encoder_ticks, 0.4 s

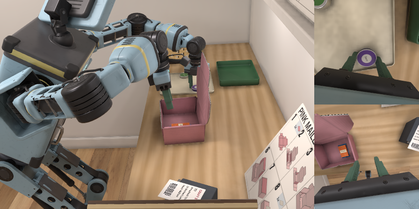R joints 145 39 -94 107 -78 91 -117, 504 -167 224, 17 1 -99, 8 -100 1, 44. L joints 128 44 -113 74 100 -75 93, 608 351 20, 0 0 -100, 91 -42 0, 54. Torso joints 353. Base. Camera 576 -1161 764, -10 87 -48, 99 7 -8
3692,2497,974,3267,1156,3080,714,44,3505,2549,765,2893,3186,1199,3106,54,353,0,0,2048

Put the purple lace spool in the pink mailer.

3695,2497,975,3266,1158,3082,714,44,3571,2556,756,2915,3214,1154,3107,45,351,0,0,2048
